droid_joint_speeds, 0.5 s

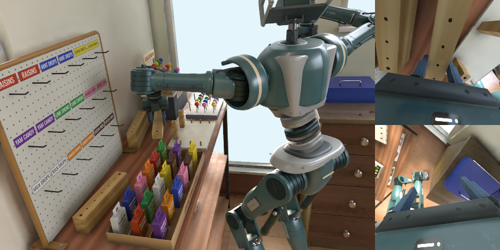R joints 33 105 -10 117 -68 104 -155, 296 -426 300, 0 0 -100, 0 -100 0, 110. L joints 104 58 -118 95 -83 73 4, 477 336 92, 0 -1 -100, -50 -86 0, 44. Torso joints 376. Base. Camera -682 865 686, 77 -46 -44, -54 -84 -9

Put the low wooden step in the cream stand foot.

[-0.01, 0.00, 0.02, 0.00, 0.00, 0.01, 0.00, 0.00, 0.23, -0.13, 0.08, 0.46, 0.09, 0.16, 0.27, 0.68, -0.002, 0.000, 0.000, 0.000]
